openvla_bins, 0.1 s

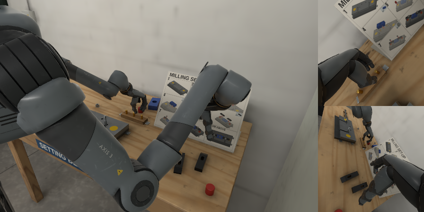R 147 74 726, -1 87 49, -32 -47 82, 96, tips 17 -13 122, 29 106 123, 6 107 125, -18 107 121. L -106 20 1093, -2 87 49, -71 33 -62, 26, tips 17 -26 123, 25 -69 125, 6 -69 124, -13 -41 66. Base. Camera 637, 2 -87 -49

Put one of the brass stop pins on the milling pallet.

128 128 128 128 128 128 255 128 128 128 128 128 128 128 128 128 128 128 128 130 128 129 128 128 128 70 128 128 128 128 128 128 128 128 128 128 128 128 128 128 128
